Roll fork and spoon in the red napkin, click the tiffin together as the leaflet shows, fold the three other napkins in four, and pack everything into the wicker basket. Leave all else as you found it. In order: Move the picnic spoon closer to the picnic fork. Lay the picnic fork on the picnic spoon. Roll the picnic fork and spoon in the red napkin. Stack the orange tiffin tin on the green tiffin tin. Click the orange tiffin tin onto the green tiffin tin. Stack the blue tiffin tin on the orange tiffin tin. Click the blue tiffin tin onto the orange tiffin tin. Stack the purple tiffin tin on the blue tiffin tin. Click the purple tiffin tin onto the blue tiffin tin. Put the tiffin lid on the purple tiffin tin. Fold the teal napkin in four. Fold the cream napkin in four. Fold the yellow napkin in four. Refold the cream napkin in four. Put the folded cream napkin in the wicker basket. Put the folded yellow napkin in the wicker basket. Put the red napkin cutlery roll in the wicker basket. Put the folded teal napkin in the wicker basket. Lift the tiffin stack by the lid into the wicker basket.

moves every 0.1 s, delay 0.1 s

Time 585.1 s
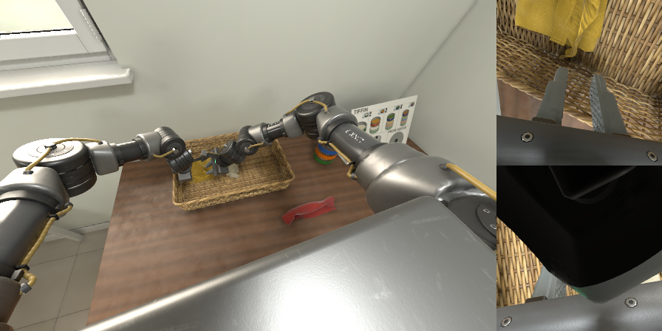C554 R452665363437576516478463590024e548577347 L430666359480592533522537410024e402573301

R533480493496508493540
R541480490495510492540e523473507
R546485489496509491538
R549492487496506490500
R549497485496503490500
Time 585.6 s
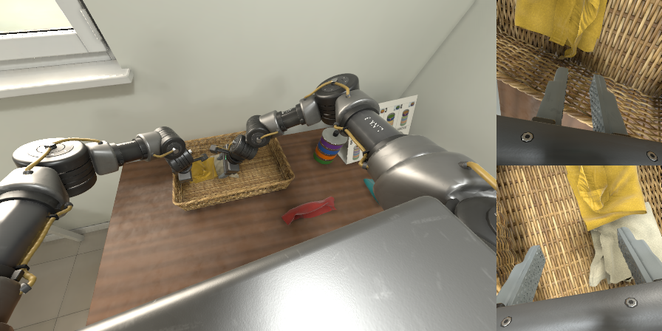C554 R471656359449584519487471595082e560565350 L430666359480592533522537410024e402573301

R549499485497500490500
R549500484497498490500e523483500
R549500483497498490500
R549501482496499490500
R549501482496498491500
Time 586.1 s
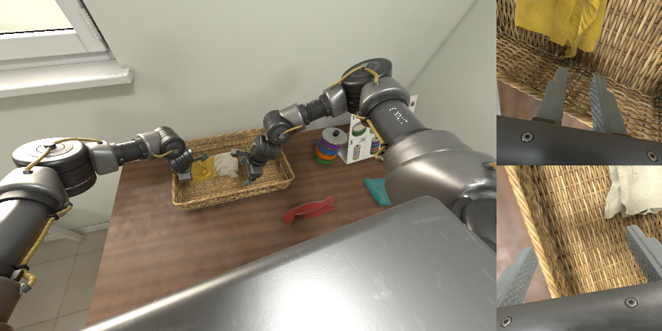C554 R497655351465593515484478596092e573557350 L430666359480592533522537410024e402573301

R550501482497498491500
R550501482497498490500e521490495
R549502483497499491500
R549504483497499492500e532503490
R548508483497500493500e535509488
